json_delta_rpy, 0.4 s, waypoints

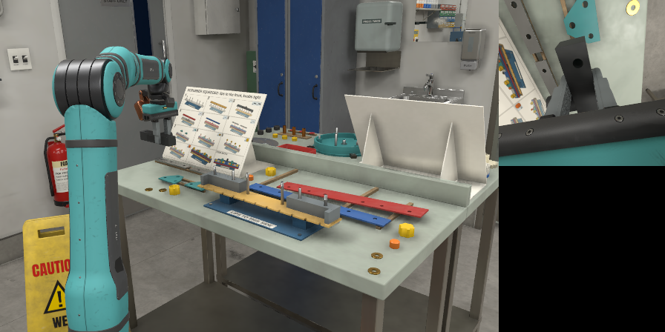R 673 287 136, 0 0 -100, -97 26 0, 30. Base. Camera -461 -635 477, 85 44 -30, 46 -89 -3

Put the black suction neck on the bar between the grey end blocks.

{"arm": {"position": {"x": -56.1, "y": -173.3, "z": 14.3}, "rotation": {"roll": -0.3, "pitch": 0.1, "yaw": -0.1}, "grip": 0.18}, "base": {"forward": 0.0, "left": -0.1, "turn_left": 0.0}}
